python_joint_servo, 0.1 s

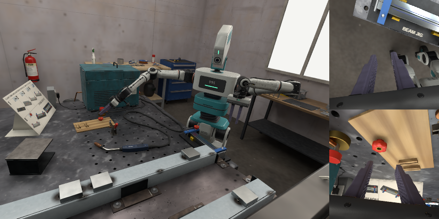R joints 94 56 -122 58 57 -50 -96, 613 -679 93, 38 -62 -69, 85 53 0, 48. L joints 124 58 -107 123 111 -92 -118, 359 241 229, 0 1 -100, -1 -100 -1, 31. Torso joints 396. Base. Camera 1529 366 719, -81 -44 -39, -51 85 10
right.servo_j([1.636, 0.977, -2.130, 1.007, 0.994, -0.874, -1.674])
right.gripper.move(0.048)
left.servo_j([2.156, 1.021, -1.860, 2.147, 1.932, -1.598, -2.062])
left.gripper.move(0.031)
torso.move(0.396)
base.move(0.000, 0.000, 0.000)

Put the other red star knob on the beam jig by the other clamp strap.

right.servo_j([1.584, 0.967, -2.125, 0.954, 1.000, -0.823, -1.675])
